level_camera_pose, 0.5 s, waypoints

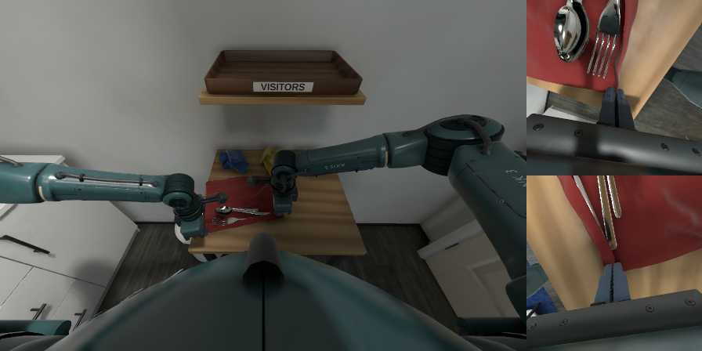R 51 507 299, 0 100 0, -2 0 100, 2. L -186 521 235, 1 100 -1, 19 -1 -98, 2. Base. Head 0 48. Camera 535, 0 74 67, 100 0 0
R513627325500600500498500600002 L454630309501600499519499402002 B500500500 E500500

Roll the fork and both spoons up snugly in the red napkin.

R514627320500600500497500600003 L453629308501600499510499401003 E501500
